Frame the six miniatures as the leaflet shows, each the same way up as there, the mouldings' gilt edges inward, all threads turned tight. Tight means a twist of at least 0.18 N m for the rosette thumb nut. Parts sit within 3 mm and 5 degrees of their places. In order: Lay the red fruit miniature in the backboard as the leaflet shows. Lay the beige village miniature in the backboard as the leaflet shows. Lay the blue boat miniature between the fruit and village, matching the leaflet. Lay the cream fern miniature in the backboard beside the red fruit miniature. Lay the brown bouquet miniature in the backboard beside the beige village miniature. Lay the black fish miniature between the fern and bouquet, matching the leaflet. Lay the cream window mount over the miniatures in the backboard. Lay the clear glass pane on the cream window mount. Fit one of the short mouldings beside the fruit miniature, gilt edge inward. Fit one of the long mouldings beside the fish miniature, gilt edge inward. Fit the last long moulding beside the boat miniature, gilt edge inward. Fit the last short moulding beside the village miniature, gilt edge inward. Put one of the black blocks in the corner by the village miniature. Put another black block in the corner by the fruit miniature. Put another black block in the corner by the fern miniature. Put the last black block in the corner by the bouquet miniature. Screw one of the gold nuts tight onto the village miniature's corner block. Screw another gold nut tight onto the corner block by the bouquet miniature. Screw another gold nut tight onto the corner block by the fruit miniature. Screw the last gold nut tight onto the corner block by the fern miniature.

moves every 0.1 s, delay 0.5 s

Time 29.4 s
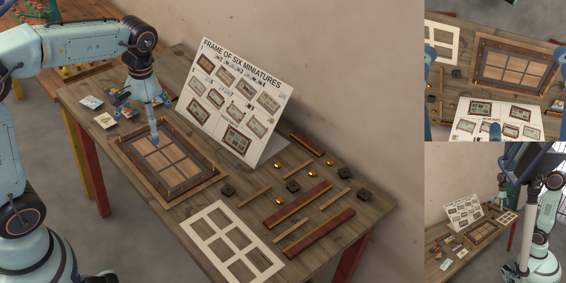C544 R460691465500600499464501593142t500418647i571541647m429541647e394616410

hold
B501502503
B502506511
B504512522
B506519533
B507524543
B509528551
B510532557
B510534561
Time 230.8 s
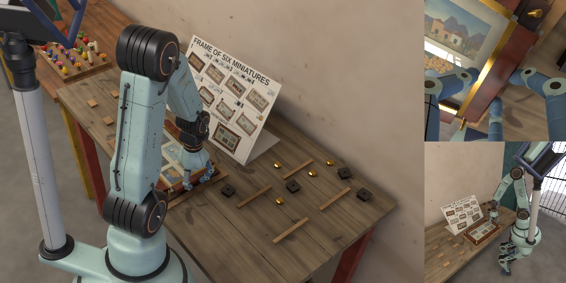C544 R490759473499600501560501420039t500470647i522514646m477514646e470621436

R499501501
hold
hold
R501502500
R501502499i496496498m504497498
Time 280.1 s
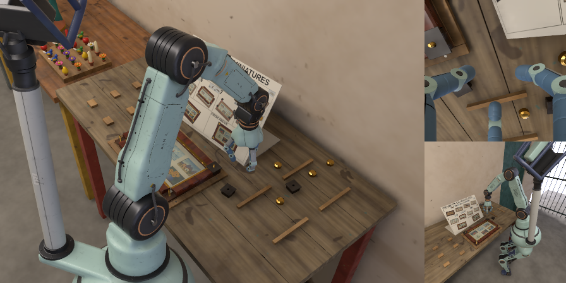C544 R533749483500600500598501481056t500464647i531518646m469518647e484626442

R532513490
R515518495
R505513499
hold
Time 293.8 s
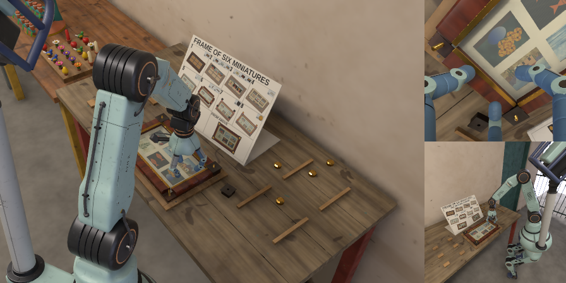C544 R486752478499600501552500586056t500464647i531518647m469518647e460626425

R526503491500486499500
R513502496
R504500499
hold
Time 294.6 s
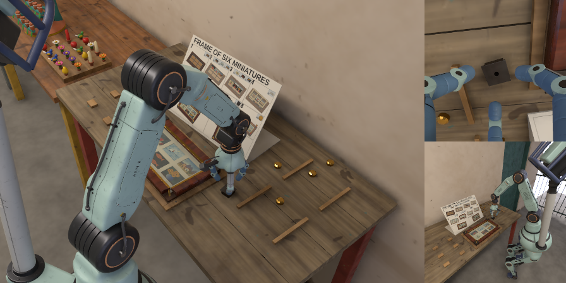C544 R517755466500600500497500600056t500464647i531518647m469518647e473630425

R501512500
R500508500
R500505500
R500503500
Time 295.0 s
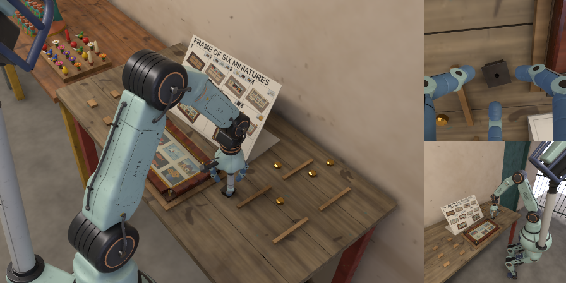C544 R517757466500600500495500600056t500464647i531518647m469518647e474630426

R500502500
hold
hold
Rt500505500i496498500m504498500
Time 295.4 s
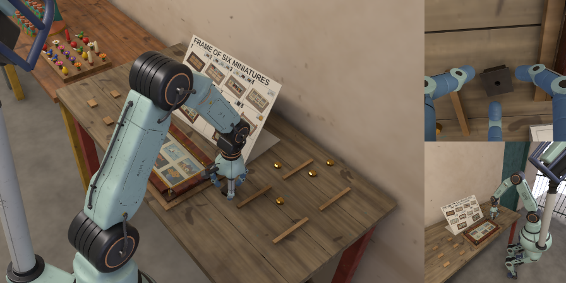C544 R518762467500600500493500600056t500464647i531518647m469518647e476633429

hold
Rt500505500i496498500m504498500
Rt500505500i496497500m504498500
Rt500505500i496497500m504498500
Rt500505500i496497500m504498500
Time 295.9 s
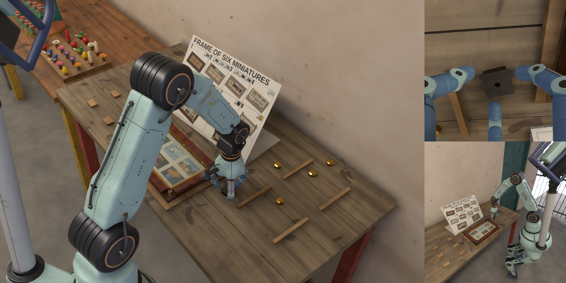C544 R518763467500600500493500600056t500464647i531518647m469518647e477633429

Rt500499500i499500500m504498500
Rt500503499i497498499m503498499
Rt500506498i493496497m507496497
Rm506496497
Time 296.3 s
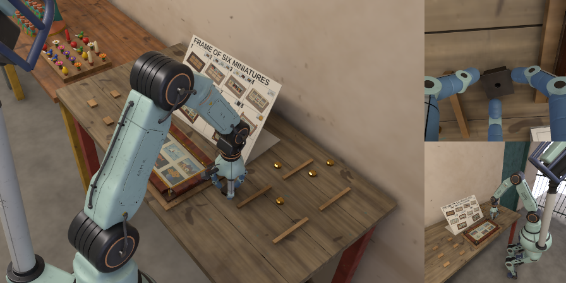C544 R518763467500600500493500600043t500471647i526515647m474515647e477633429

Rt500506498i493496498
Ri494496498m505497498
Rt500504499i493496498m506496498
Rt500504499i492495497m507496498
Ri491495497m508495497
R500500500t500505498
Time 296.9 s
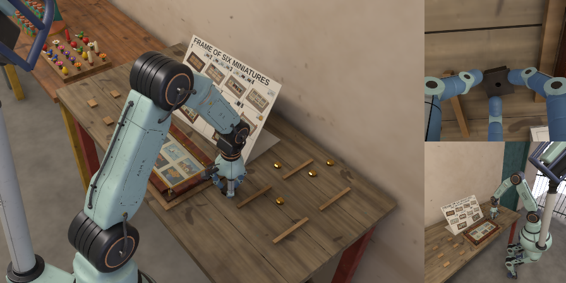C544 R518762467500600500493500600034t500475646i522513646m478513645e476633429

R500493500
R499483500500499500500
R492473499500492500500
R482469498500484500500
R471476496500474500500
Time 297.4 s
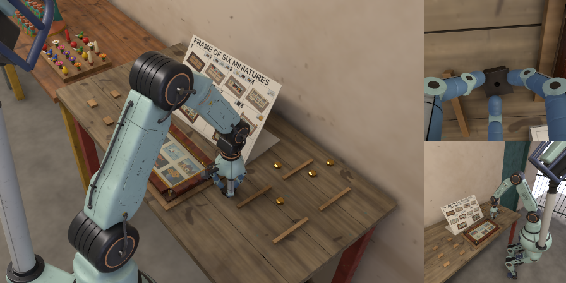C544 R518762467500600500493500600032t500477645i521513646m479512645e476633429

R462486495499467500500
R458490495499463500500
R459491495500463500500
R459490495500463501500
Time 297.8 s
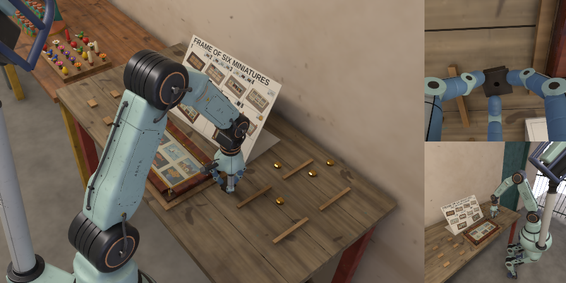C544 R516756466500600500488500599032t500477645i521512646m478512645e473630426

R459490494500463501500
R459491494500464500500
R462491495500466500500
R470493497499474501500
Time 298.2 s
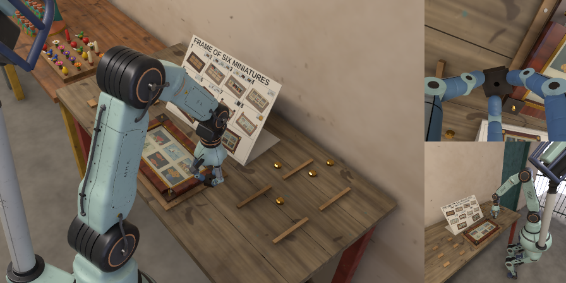C544 R501748465501600500445501584032t500477645i521512646m479512645e462623418

R480495498499482501500
R490498499500491501500
hold
hold
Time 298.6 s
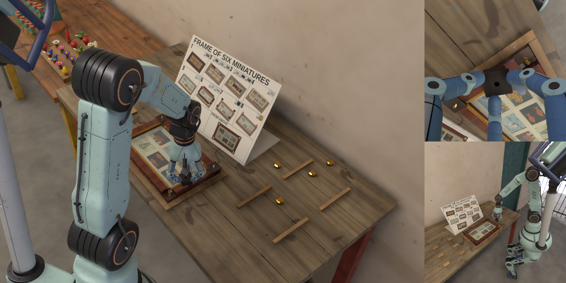C544 R483743463501600500409501542032t500477645i521512646m479512645e453619409

hold
R500500500500500500500
R500501500
R499508499500499500500
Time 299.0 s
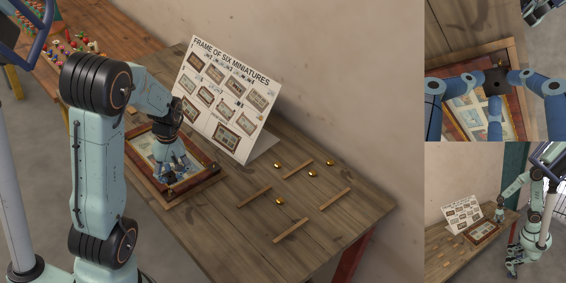C544 R474741462501600500401501513032t500477645i521512646m479512645e450617405

R498516497500498500500
R498520497500497500500
R498519497500497499500
R498514498
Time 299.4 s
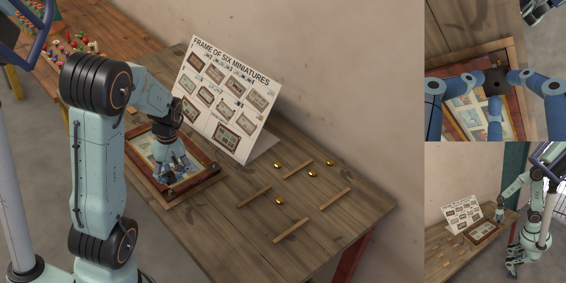C544 R473741462501600500401501513032t500477645i521512646m479512645e450617405

R499509499
hold
hold
Rt500503499i496497497m505498498
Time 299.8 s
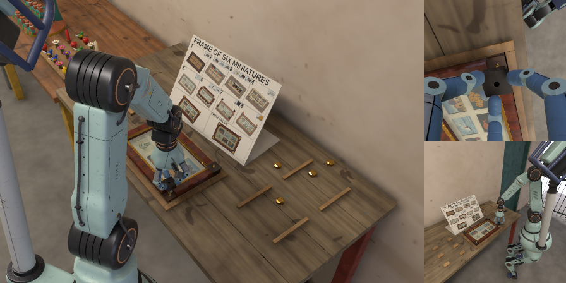C544 R473748461501600500400501510032t500477645i521512646m479512645e452618409

hold
R500501500i496496498
R500506499
R500511499
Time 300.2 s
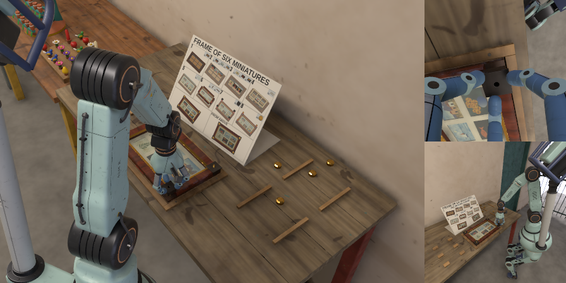C544 R472752461501600500400501509032t500477645i520513646m479512645e453619412

R500513499499499500500i495496498m506497498
R500512500499498500500t500504498i494496497
R500507500t500505498i493495497m508496497
Rt500504498i494496497m507496497
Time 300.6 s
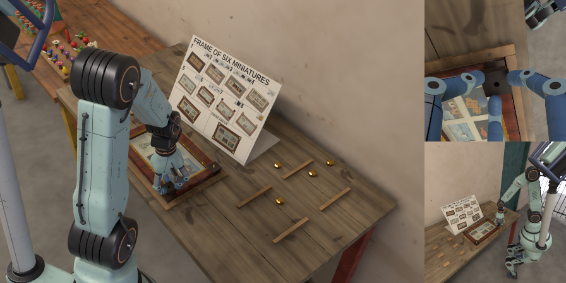C544 R472752461501600500400501509032t500477645i521512645m479512645e453619412

Rt500503499i496497498m505497498
hold
hold
Rt500500499i499499499m502499499
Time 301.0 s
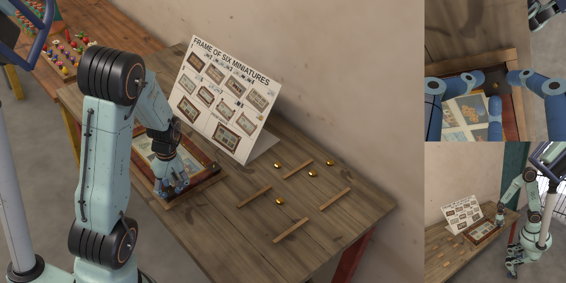C544 R472757461501600499400501507032t500477645i520512645m479512645e455621416

Rt500494501i504502501m497502501
Rt500491501i508504501m493504501
Rt500491501i508504501m493505501
Rt500495501i506503501
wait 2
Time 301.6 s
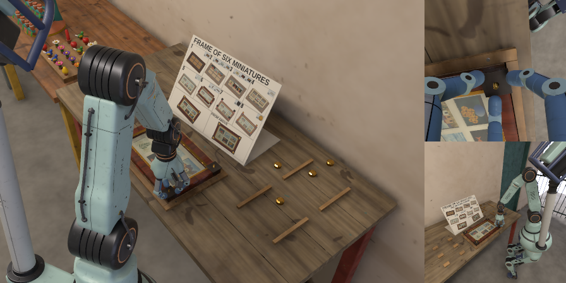C544 R472757461501600499400501507032t500476645i520512645m478512645e455621417

hold
hold
R504488500t500505500i496498500m504497500
R511476500
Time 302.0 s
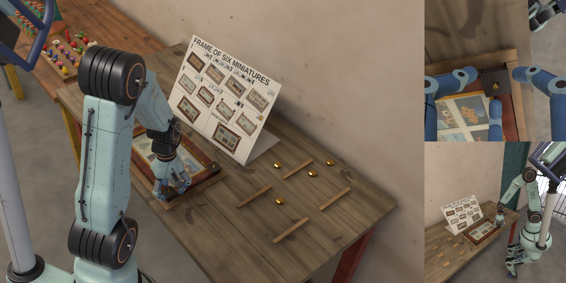C544 R472757461501600499400501507050t500467647i528516647m472517646e455621417

R528478501500502500500t500502500i499499500m501499500
R545489501500504500500t500506498i493496497m506496498
R556495502500505500500t500501500i499499500m501500500
R557499501500505500500t500504499i494497499m505497499
R557501501500505500500t500498501i501501501m499501501
R558501503500506499500
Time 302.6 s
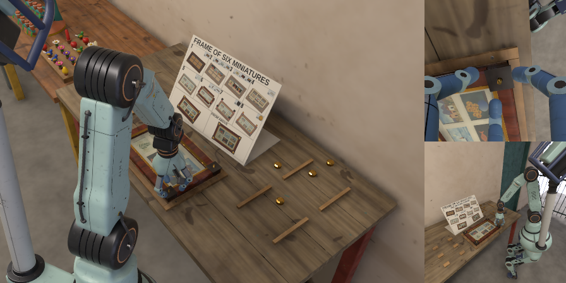C544 R474752461501600499400501507044t500470647i526515647m474515647e454620413

R558501507500506499500
R556501511500505499500
R553501518500506499500
R550501525500506499500i501500500
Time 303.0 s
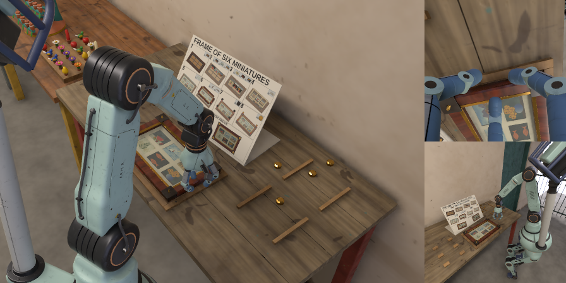C544 R496748461500600500401500514037t500473646i523513646m477513646e459621415

R546501532500506499500
R543501537500506499500
R540501542500507500500
R537501544501507500500
